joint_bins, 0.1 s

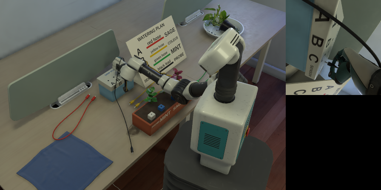R joints 40 19 62 146 46 153, 671 -474 158, 10 -92 -38, 99 12 -5, 1, tips 19 34 107, 19 55 109, 7 45 63, -10 43 56, -22 42 51. Torso joints 353. Base. Camera -122 812 1296, 34 -65 -68, -89 -46 0

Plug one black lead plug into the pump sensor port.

128 128 128 128 128 128 0 128 128 128 128 128 128 128 128 128 128 128 128 128 128 128 128 128 128 128
